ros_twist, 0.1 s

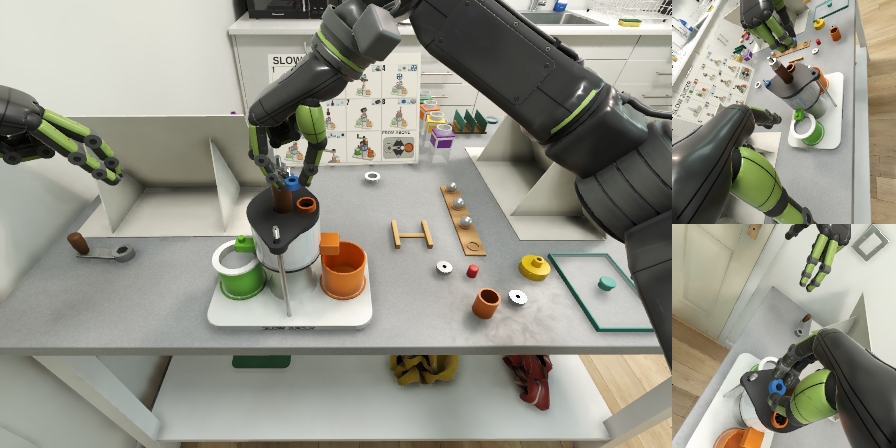R 449 57 1111, -3 0 -100, 2 100 0, 12, tips 15 31 124, 24 59 125, 6 58 125, -10 42 57, -22 41 52. L 389 312 1128, 0 1 -100, -57 82 1, 96, tips 19 25 118, 22 -113 121, 4 -117 124, -9 -33 68, -19 -34 62. Base. Head 0 41. Camera 107 2 1336, 75 0 -66, 0 -100 0

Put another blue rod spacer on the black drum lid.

right_twist: {linear: {x: -0.041, y: 0.074, z: -0.086}, angular: {x: -0.01, y: -0.01, z: 0.55}}
right_gripper: {position: 0.000}
right_thumb: {thumb_x: 0.000, thumb_y: 0.000, thumb_z: 0.000}
right_index: {index_x: 0.000, index_y: 0.000, index_z: 0.000}
right_middle: {middle_x: 0.000, middle_y: 0.000, middle_z: 0.000}
right_ring: {ring_x: 0.000, ring_y: 0.000, ring_z: 0.000}
right_little: {little_x: 0.000, little_y: 0.000, little_z: 0.000}
left_twist: {linear: {x: 0.000, y: 0.000, z: 0.000}, angular: {x: 0.00, y: 0.00, z: 0.00}}
left_gripper: {position: 0.096}
left_thumb: {thumb_x: 0.000, thumb_y: 0.000, thumb_z: 0.000}
left_index: {index_x: 0.000, index_y: 0.000, index_z: 0.000}
left_middle: {middle_x: 0.000, middle_y: 0.000, middle_z: 0.000}
left_ring: {ring_x: 0.000, ring_y: 0.000, ring_z: 0.000}
left_little: {little_x: 0.000, little_y: 0.000, little_z: 0.000}
cmd_vel: {linear: {x: 0.000, y: 0.000}, angular: {z: 0.00}}
head: {pan: 0.00, tilt: 0.00}
